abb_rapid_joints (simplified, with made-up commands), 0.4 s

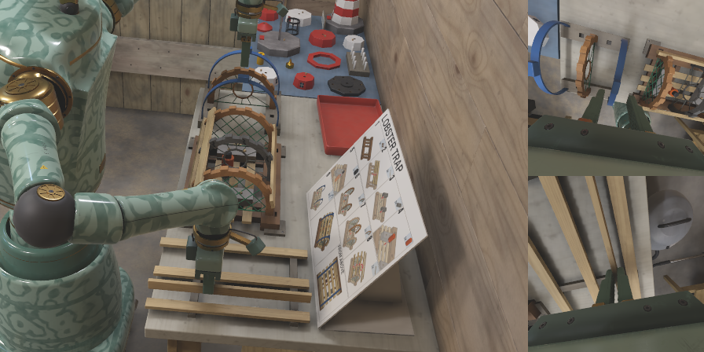R joints 112 72 -113 111 -119 91 12, 457 -379 52, 0 0 -100, 0 -100 0, 7. L joints 128 56 -101 110 -112 115 15, 478 271 220, 0 0 -100, 0 -100 0, 40. Torso joints 227. Base. Camera 506 -1212 956, 3 80 -60, 100 3 9
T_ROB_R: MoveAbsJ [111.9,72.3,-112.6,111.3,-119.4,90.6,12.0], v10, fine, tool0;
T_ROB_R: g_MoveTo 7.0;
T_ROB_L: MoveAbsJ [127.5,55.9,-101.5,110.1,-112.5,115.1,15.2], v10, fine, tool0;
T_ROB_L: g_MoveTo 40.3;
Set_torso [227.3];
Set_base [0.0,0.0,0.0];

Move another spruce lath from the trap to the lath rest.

T_ROB_R: MoveAbsJ [112.4,71.3,-116.7,110.7,-118.6,85.8,14.2], v50, fine, tool0;
T_ROB_R: g_MoveTo 0.0;
T_ROB_L: MoveAbsJ [127.7,55.9,-101.4,110.0,-112.4,115.3,15.1], v10, fine, tool0;
Set_torso [226.1];
